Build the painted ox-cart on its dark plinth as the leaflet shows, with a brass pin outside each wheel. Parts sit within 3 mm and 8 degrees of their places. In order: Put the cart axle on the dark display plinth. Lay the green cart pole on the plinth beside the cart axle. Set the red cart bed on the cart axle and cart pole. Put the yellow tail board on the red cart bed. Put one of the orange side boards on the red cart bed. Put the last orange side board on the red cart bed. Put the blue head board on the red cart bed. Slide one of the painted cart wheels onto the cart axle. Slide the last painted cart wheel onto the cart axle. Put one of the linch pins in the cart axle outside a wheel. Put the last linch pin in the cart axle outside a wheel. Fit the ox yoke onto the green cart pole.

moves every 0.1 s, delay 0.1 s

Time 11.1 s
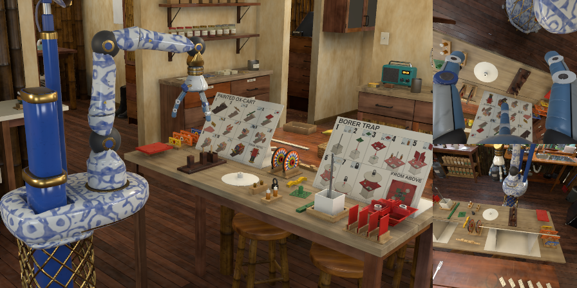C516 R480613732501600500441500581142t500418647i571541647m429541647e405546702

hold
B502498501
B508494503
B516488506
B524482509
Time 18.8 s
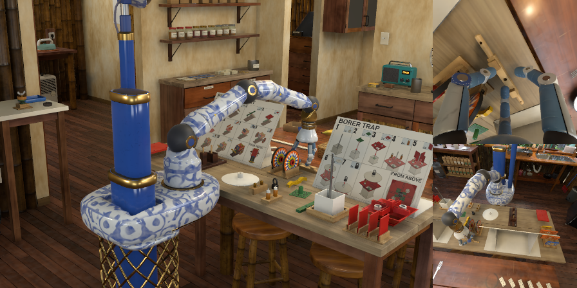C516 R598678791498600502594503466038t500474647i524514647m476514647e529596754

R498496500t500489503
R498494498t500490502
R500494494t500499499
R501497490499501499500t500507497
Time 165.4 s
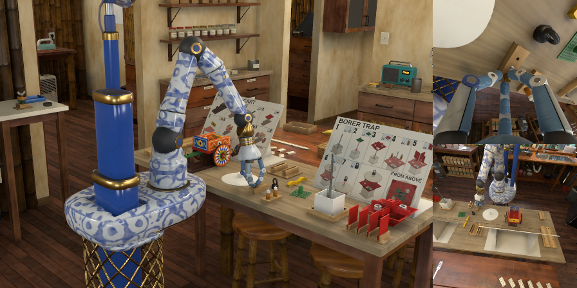C516 R536678722517597483568476431012t500487646i513507647m487508647e477552726

Rt500505500i500500499m499500500
Rt500505500i500501499
Rt500505500
Rt500502499i495497499m505497498
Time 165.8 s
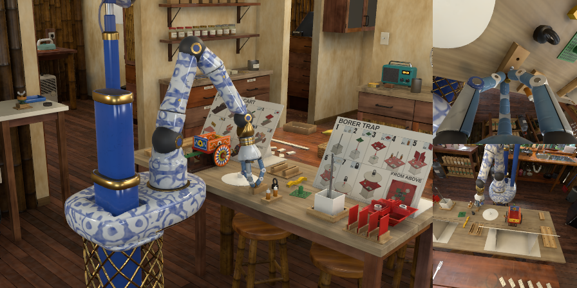C516 R536678722517597483568476431009t500493647i513507646m486508647e477552726

Rt500501498i495497498m506497497
Rt500502498i494496498m507497497
Ri495498498m506498498
hold
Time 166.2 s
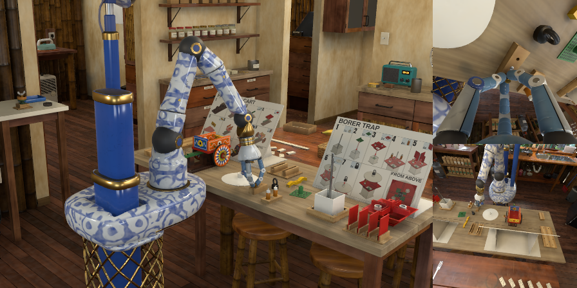C516 R536678722517597483568476431006t500494646i512506646m487506646e477552726

Rm505498498
Rt500502499
hold
R500499500
R500494500
R500487500
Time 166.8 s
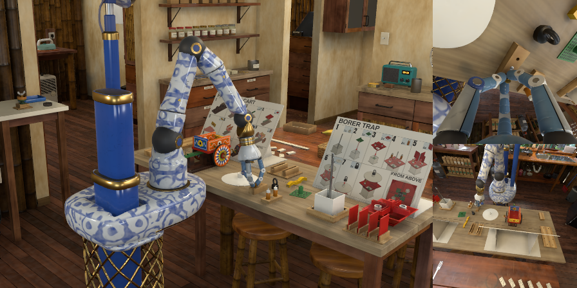C516 R536678722517597483568476431006t500494646i512506647m487506647e477552726

R500480500
R500475500
R499472503
R496470507
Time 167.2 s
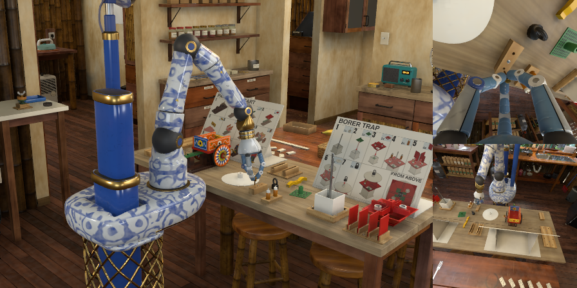C516 R536670722517597483568476431006t500494646i512506647m487506647e472549719

R489471520
R481474534
R474477545
R471480550
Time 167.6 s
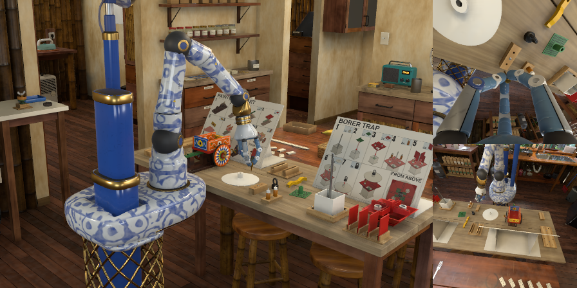C516 R532658730518597483568476431006t500494646i512506647m487506647e465547710

R470482553500500501500t500501500i494499498m504497498
R470483553
R469484553
R468484554t500502499
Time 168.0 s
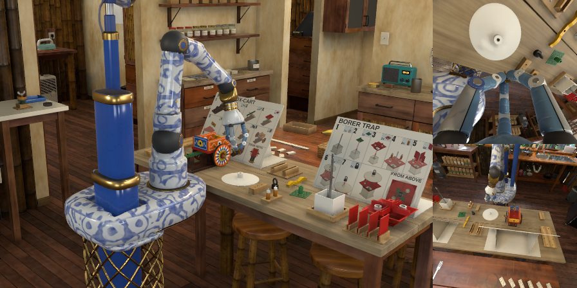C516 R519649752517597483568475431006t500494646i511506647m486505647e462546711

R468485554i495498498m505499498
R468485554
R469485554501499501500
R469484554i495497497
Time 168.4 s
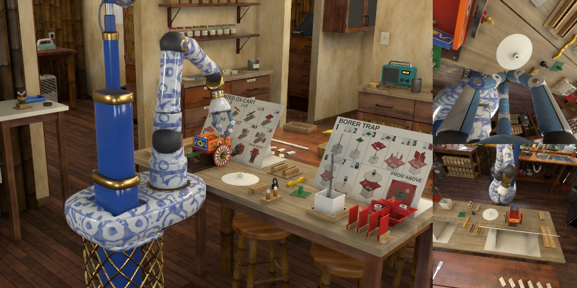C516 R506642775517597482568475431006t500494646i511506647m486505647e461548721

R469485554
R469486554
R469491554
R469498553
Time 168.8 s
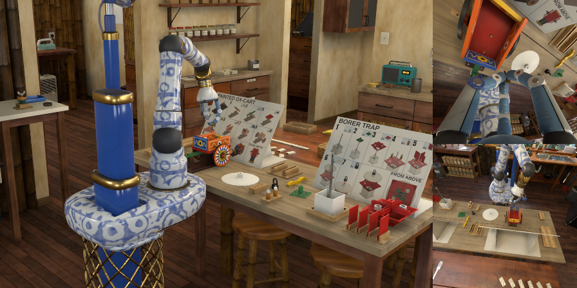C516 R493635798517597483568476431006t500494646i511505646m486505647e459552735

R471512549
R475527543
R483540530
R490547518
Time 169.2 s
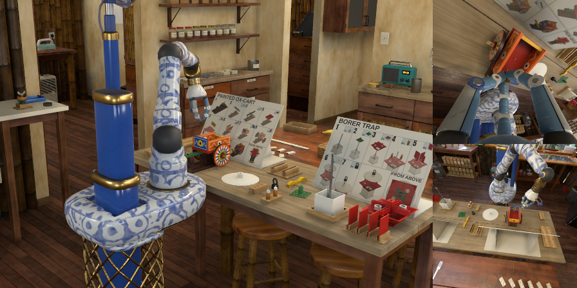C516 R481639819517597483568476431006t500494646i511505646m486505647e456562752

R496543507
R500536502
R501525500
R501515500501499501500
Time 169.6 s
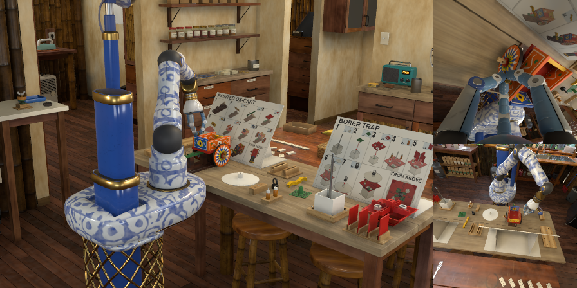C516 R479657824517597483568476431006t500494646i511505646m486505647e454569760

R500506499
R500501499501500500500
hold
hold
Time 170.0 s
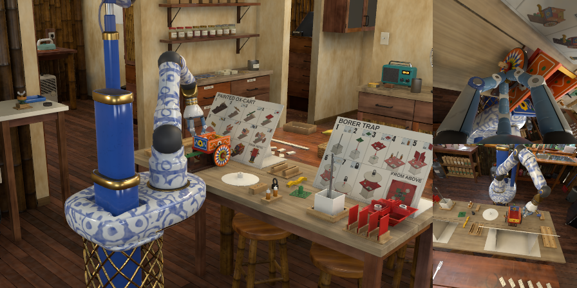C516 R479661824516597484569477431006t500494646i511505646m486505647e455569760

R501500500
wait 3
R501501500
R501502501500500501500
R502503501499501501500
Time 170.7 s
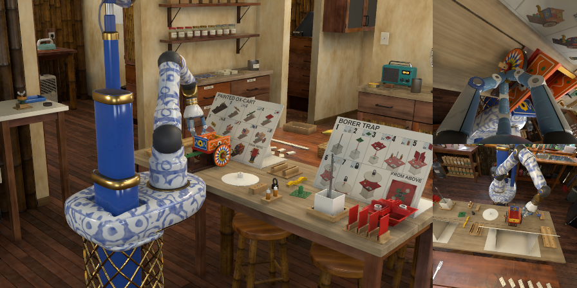C516 R479661824516597484569477431006t500494646i511505646m486505647e455569760

R502504501499501501500
R501506501
R500506500
R500505500
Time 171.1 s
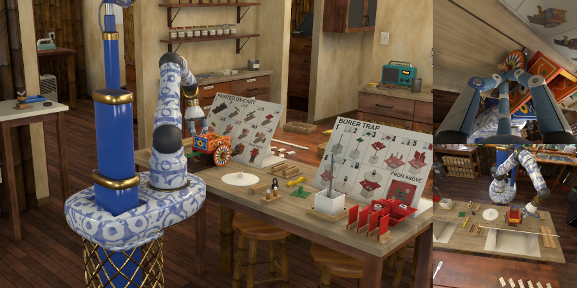C516 R480663825515597483569478431006t500494646i511505646m486505647e455571762

R500505500
R500506500
R500505500
R500505500
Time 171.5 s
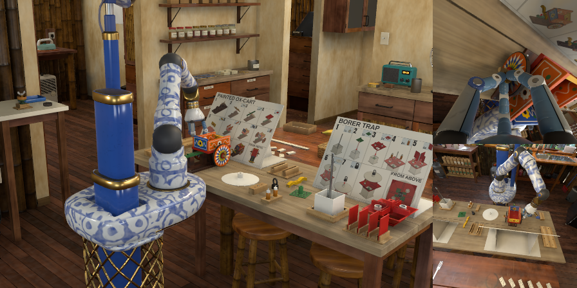C516 R480666825515597483569478431006t500494646i511505646m486505647e455572763

R500505500
R500504500
R501503500
hold
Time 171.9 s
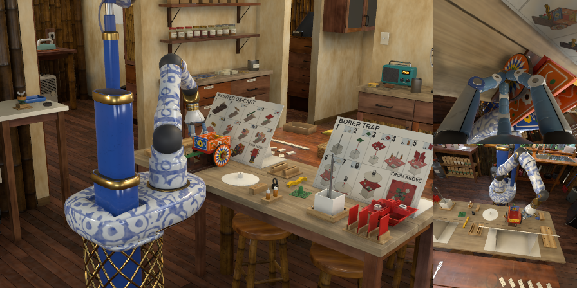C516 R480668825515597483569478431006t500494646i511505646m486505647e455572763

hold
hold
hold
hold
R499500500i496498498
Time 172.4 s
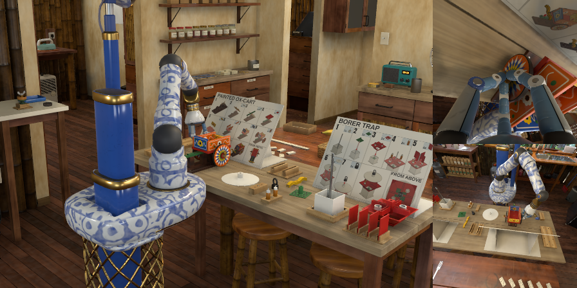C516 R480668825515597483569478431006t500494646i511505646m486505647e455572764

Rt500501499i499499499m502499499
R499499501t500499500i501500500m499500500
R499498501i501501500m499501500
R499494501t500498500i501501500m498501500
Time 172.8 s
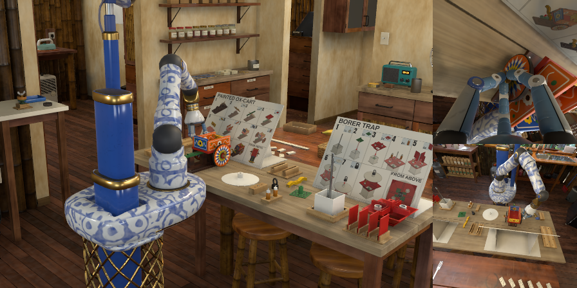C516 R479668825515597483569478431008t500493646i512505646m486506647e455572764

R498489502t500497500i502502500m498502500
R496483503t500494500i504503500m496503500
R495480504t500491500m497503500
R496483504i501502500m500502500
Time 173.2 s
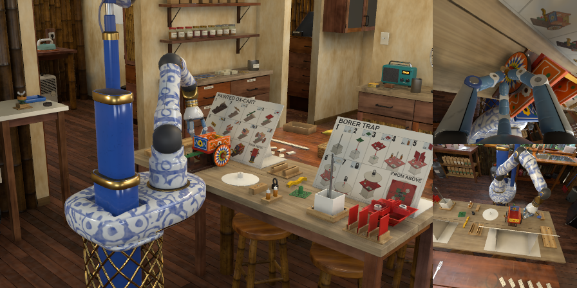C516 R478662826515597483569478431015t500488646i515507646m483508647e455572763

R498488503m502500500
R499494501
R500498500
Rm501500500
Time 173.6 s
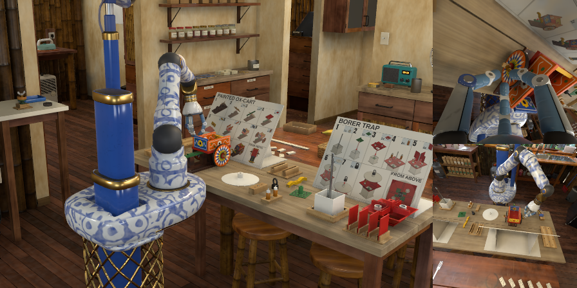C516 R477658827515597483569478431019t500483646i515509646m484509647e455571762

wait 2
R500493500t500494500i505503500m495503500
R500485500t500492500i506504500m494504500
R502472499501500501500
R506462496
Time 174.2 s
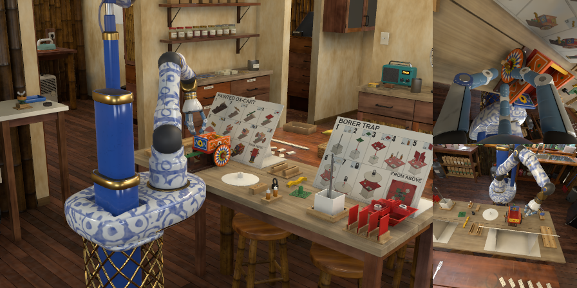C516 R477654827515598483569478431030t500476646i519512646m480511647e455570761

R515459487
R525463478500500501500i501500500
R537477469501500501500
R544491463
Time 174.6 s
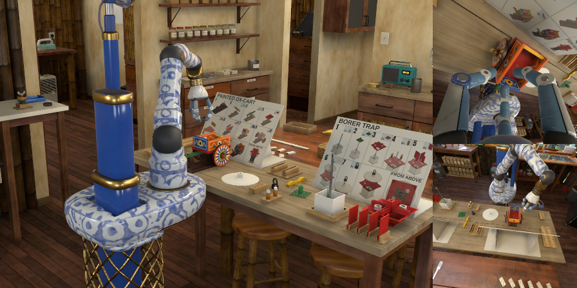C516 R485638820513598485569480430034t500475646i521513646m478513647e457563753

R547502460500500501500
R548509460500500501500
R547513460501500501500
R547514460
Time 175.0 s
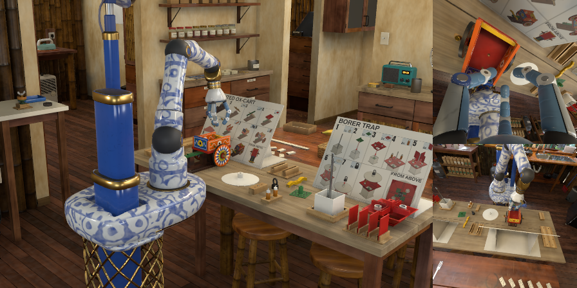C516 R505640803512598486569482430034t500475646i522513646m478513647e463556742

R547514460501500500500
R547514461
R547514460501500500500
R547515460501500501500
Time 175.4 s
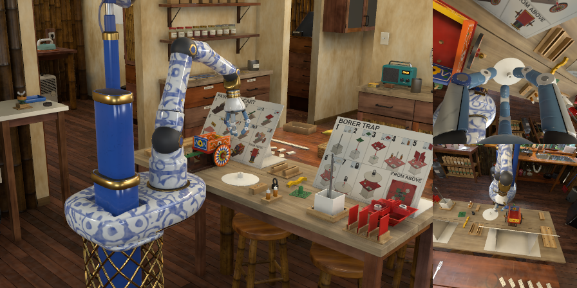C516 R525646786511599488570484430034t500475646i522513646m478513647e469554736

R546514461
R546514461501500500500
R546514461501500500500
R547515460
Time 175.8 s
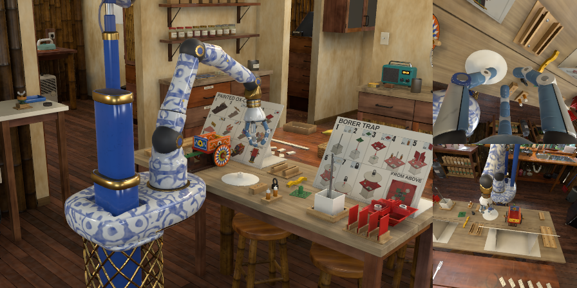C516 R545652769510599489570486430034t500475646i522513646m478513647e477555734

R548516460501500500500
R546516461
R543516463501500500500
R538517468501500500500
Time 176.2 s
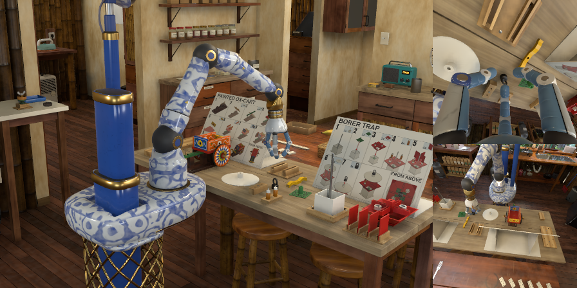C516 R564659751508599491570487430034t500475646i522513646m478513647e489559733

R531518474501500500500
R522517481
R512514490
R504511497
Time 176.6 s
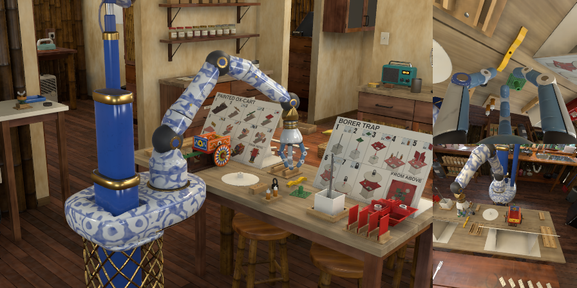C516 R576667741508599492570489429034t500475646i522513646m478513647e501565732

hold
R500502500
hold
hold
hold
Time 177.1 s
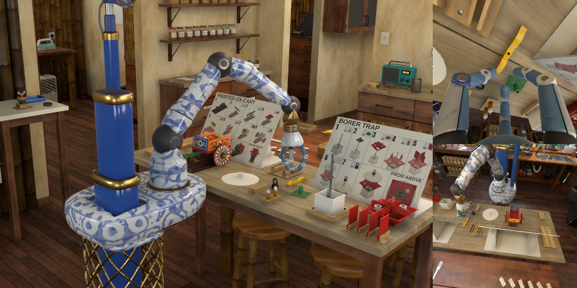C516 R577669741508599492570488429034t500475646i522513646m478513647e503567732

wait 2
R500504498
R500510497
R499517496500501500500
R499521497
R500521498
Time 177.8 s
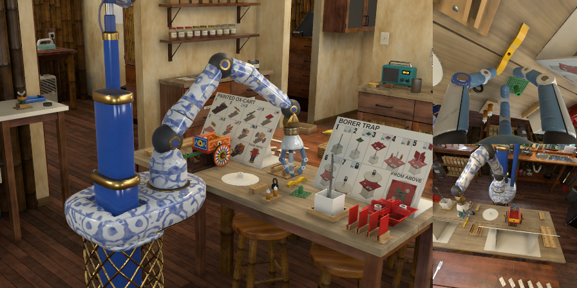C516 R577673739508599491569488429034t500475646i522513646m478513647e504568733

R500518499
R500514500
R499509500
R500505500
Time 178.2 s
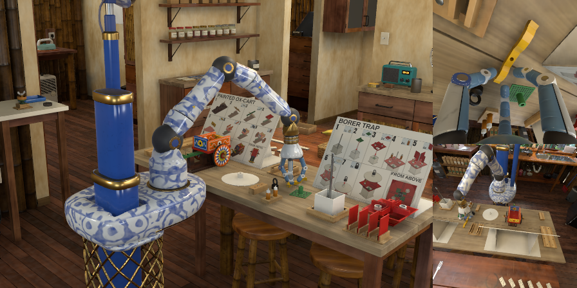C516 R577681739508599491569488429034t500475646i522513646m478513647e507571734

hold
hold
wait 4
Rt500504500i496498500m505497500
R500500499500500499500
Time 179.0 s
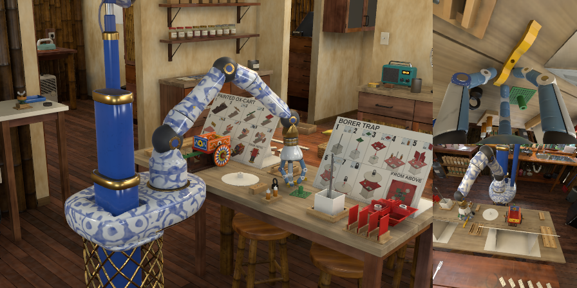C516 R577683739508599491569488429034t500475646i522513646m479513647e507572734

Rt500504500i496498500
Rt500504500i496497500m505497499
R500500500t500504500i496497500m505497499
Rt500504500i496497500m504497500
